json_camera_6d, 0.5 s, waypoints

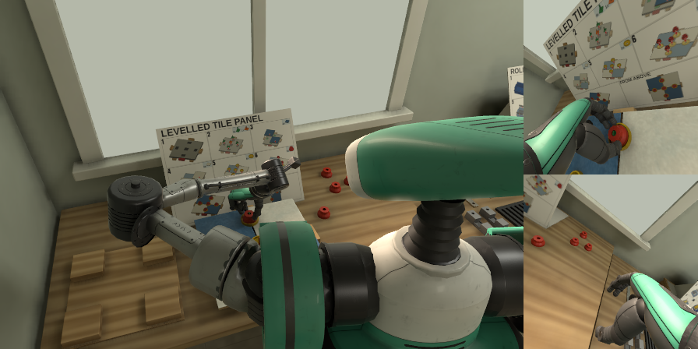R 492 51 1001, 0 80 60, -16 -59 79, 64, tips 15 7 124, 24 86 126, 7 87 125, -10 41 66, -22 39 59. L -36 107 1048, 0 79 61, 75 41 -53, 29, tips 15 -25 124, 24 -68 125, 6 -69 125, -10 -40 66, -22 -39 59. Base. Camera 798, 0 -80 -60
{"right": {"position": [0.492, 0.051, 1.001], "rotation": [-0.987, 0.093, -0.131, -0.161, -0.592, 0.790], "gripper": 0.064, "thumb": [0.015, 0.007, 0.124], "index": [0.024, 0.086, 0.126], "middle": [0.007, 0.087, 0.125], "ring": [-0.010, 0.041, 0.066], "little": [-0.022, 0.039, 0.059]}, "left": {"position": [-0.036, 0.107, 1.048], "rotation": [0.667, -0.457, 0.589, 0.745, 0.405, -0.529], "gripper": 0.029, "thumb": [0.015, -0.025, 0.124], "index": [0.024, -0.068, 0.125], "middle": [0.006, -0.069, 0.125], "ring": [-0.010, -0.040, 0.066], "little": [-0.022, -0.039, 0.059]}, "base": [0.000, 0.000, 0.000]}

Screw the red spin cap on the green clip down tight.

{"right": {"position": [0.491, 0.051, 1.001], "rotation": [-0.987, 0.093, -0.131, -0.161, -0.592, 0.790], "gripper": 0.065, "thumb": [0.015, 0.008, 0.124], "index": [0.024, 0.086, 0.126], "middle": [0.007, 0.087, 0.125], "ring": [-0.010, 0.041, 0.065], "little": [-0.022, 0.039, 0.059]}, "left": {"position": [-0.036, 0.111, 1.052], "rotation": [0.763, -0.398, 0.509, 0.646, 0.464, -0.606], "gripper": 0.025, "thumb": [0.015, -0.025, 0.125], "index": [0.024, -0.067, 0.125], "middle": [0.006, -0.063, 0.125], "ring": [-0.010, -0.040, 0.066], "little": [-0.021, -0.039, 0.059]}, "base": [0.000, 0.000, 0.000]}
